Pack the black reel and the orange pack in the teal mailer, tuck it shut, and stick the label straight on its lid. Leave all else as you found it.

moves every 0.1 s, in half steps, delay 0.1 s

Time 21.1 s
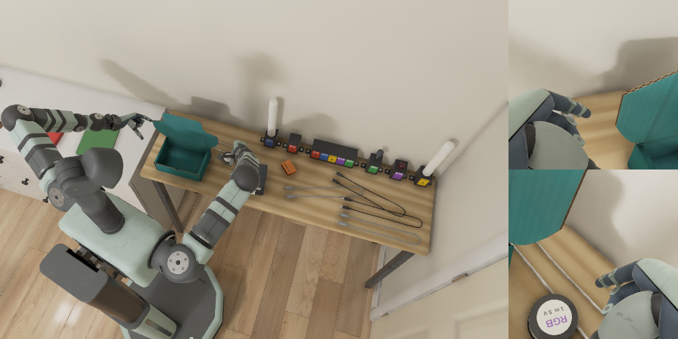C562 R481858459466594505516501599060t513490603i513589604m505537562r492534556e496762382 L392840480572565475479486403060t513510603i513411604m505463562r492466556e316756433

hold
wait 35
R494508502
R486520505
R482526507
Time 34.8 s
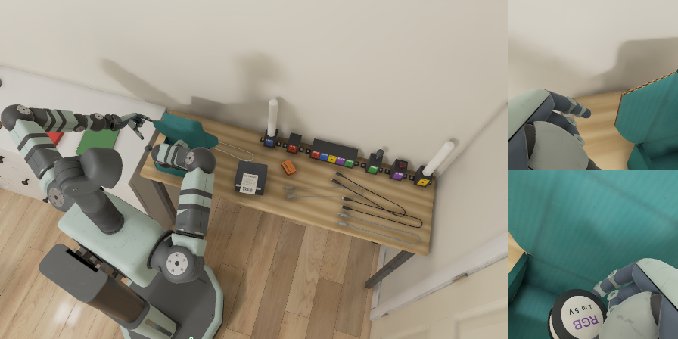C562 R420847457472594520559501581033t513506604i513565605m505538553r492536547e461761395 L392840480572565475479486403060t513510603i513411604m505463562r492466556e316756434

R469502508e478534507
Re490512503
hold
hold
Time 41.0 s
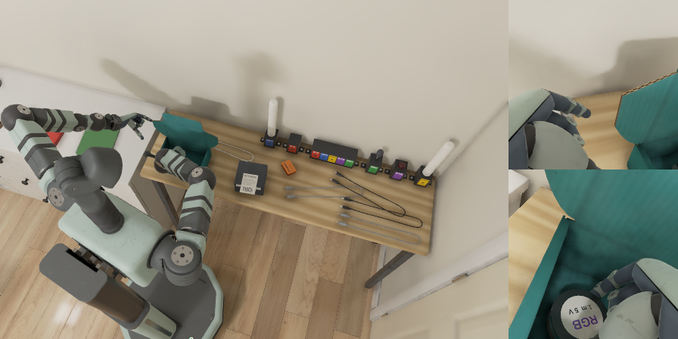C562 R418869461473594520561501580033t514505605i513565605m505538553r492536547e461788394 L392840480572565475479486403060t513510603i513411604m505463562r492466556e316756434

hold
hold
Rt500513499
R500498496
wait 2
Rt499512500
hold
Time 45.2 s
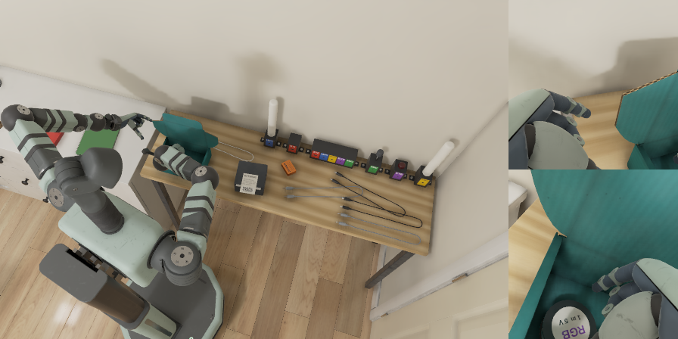C562 R421858460473594521562501579049t513497605i513581605m505536562r492534555e466785394 L392840480572565475479486403060t513510603i513411604m505463562r492466556e316756433

R572424460502510502500
R581424456502510502500
R589432457502512502500e575448476
R594440459500512502500e570430472
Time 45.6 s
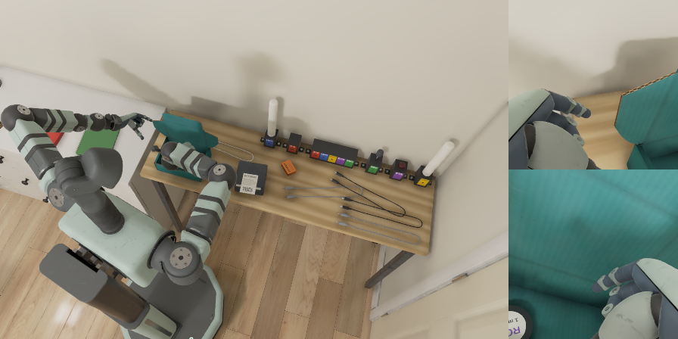C562 R436844453473593525567500574049t513497605i513581605m505536562r492534555e482775391 L392840480572565475479486403060t513510603i513411604m505463562r492466556e316756433

R602454464500512502500e572436462
R608468468502512504500
R614480470502510504500
R616486475502510502500
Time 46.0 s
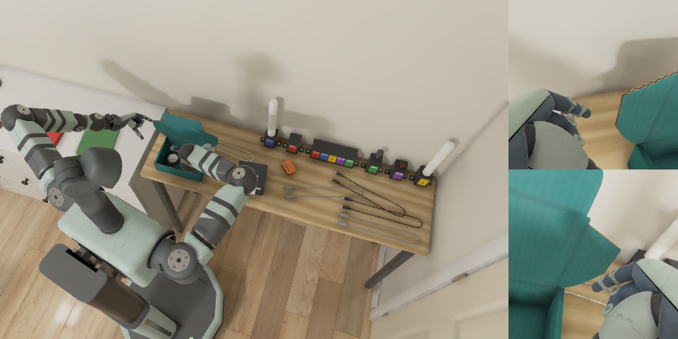C562 R458837446473592528573501568049t513497605i513581605m505536562r492534555e499765380 L392840480572565475479486403060t513510603i513411604m505463562r492466556e316756434

R616492477504510502500e576502426
R615494479504508502500e573508420
R615498480504508502500e563508419
R617500483504508500500e552510423
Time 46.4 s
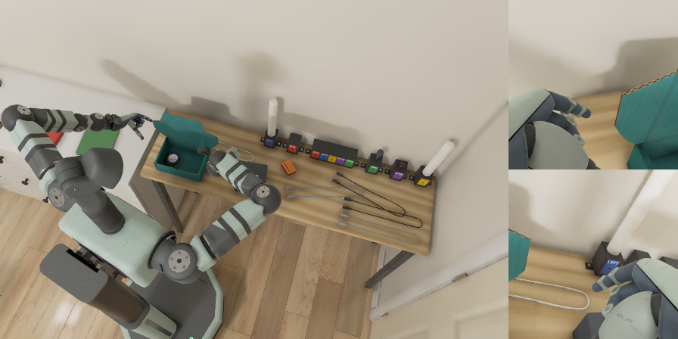C562 R483836442473591532577500563049t513497605i513581605m505536562r492534555e514766363 L392840480572565475479486403060t513510603i513411604m505463562r492466556e316756433

R617510485504508500500e544520426
R617518487504508502500
R615526490504510502500
R613530492504510502500
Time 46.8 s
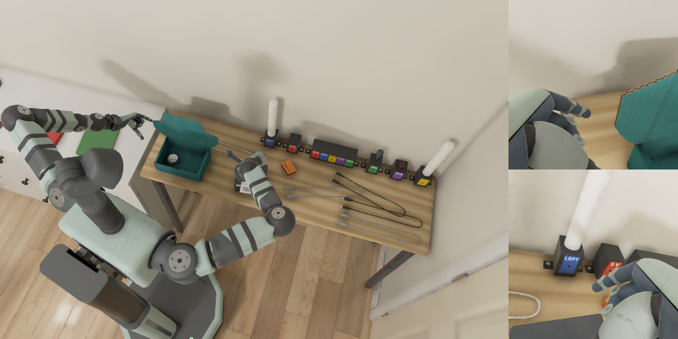C562 R507839440475590536581500558049t513497605i513581605m505536562r492534555e522769349 L392840480572565475479486403060t513510603i513411604m505463562r492466556e316756433

R609534494504512502500
R609540494506514502500
R600546496506514502500
R590552495504514502500e498540502
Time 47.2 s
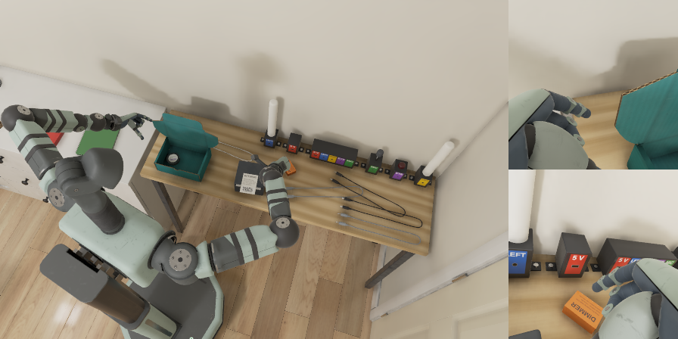C562 R532850440477588541587500549049t513497605i513581605m505536562r492534555e524774344 L392840480572565475480486403060t513510603i513411604m505463562r492466556e316756433

R572548498502512502500
R554540499502510502500
R530522500502506500500
R510508499
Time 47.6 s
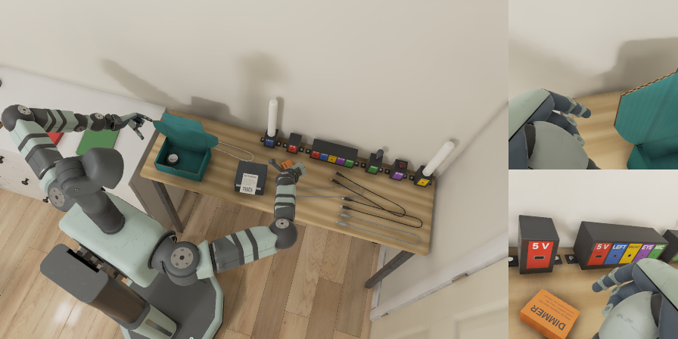C562 R542857440478588543590501544049t513497605i513581605m505536562r492534555e523780346 L392840480572565475480486403060t513510603i513411604m505463562r492466556e316756433

hold
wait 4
R498500500
hold
hold
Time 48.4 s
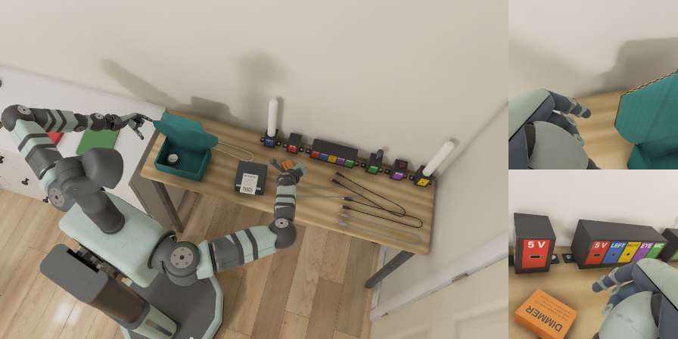C562 R542857440478588543590500544049t513497605i513581605m505536562r492534555e523781347 L392840480572565475479486403060t513510603i513411604m505463562r492466556e316756433

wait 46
R500500498
R498510508
R497522518
R495528524
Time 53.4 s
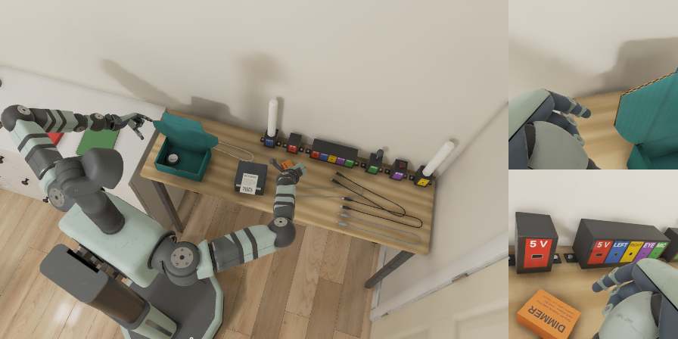C562 R542859442478588543590501544049t513497605i513581605m505536562r492534555e522782349 L392840480572565475479486403060t513510603i513411604m505463562r492466556e316756433

R495528524
R495528520
R497528512
R498528506
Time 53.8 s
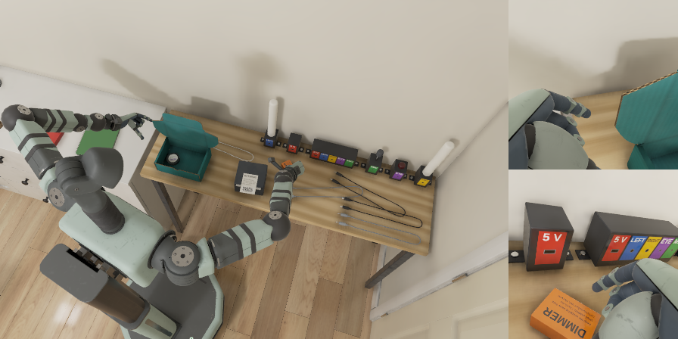C562 R541866447478588543590501544049t513497605i513581605m505536562r492534555e518787355 L392840480572565475479486403060t513510603i513411604m505463562r492466556e316756433

R500524500
R500514498
hold
hold
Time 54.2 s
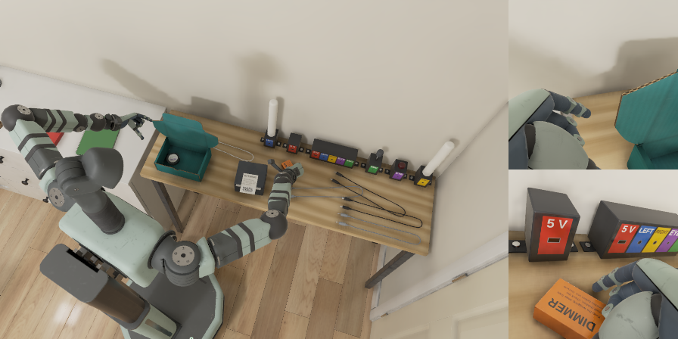C562 R541870447478588543590501544049t513497605i513581605m505536562r492534555e517789356 L392840480572565475479486403060t513510603i513411604m505463562r492466556e316756433

R498498498
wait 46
Rt500501500i500499500
Rt500504500i500496500
Rt500507500i500492500
Rt500510500i500490500
Rt500510500i500490500
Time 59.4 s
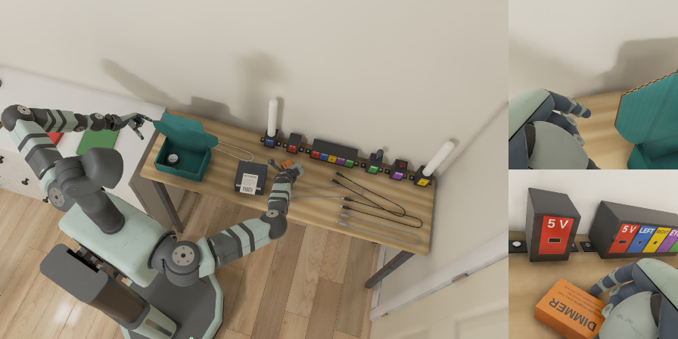C562 R541870447478588543590501544036t513506605i513572606m505536562r492534555e517789356 L392840480572565475479486403060t513510603i513411604m505463562r492466556e316756433

Rt500510500i500490500
Rt500509500i500489500
Rt500508500i500490500
Rt500505500i500499500
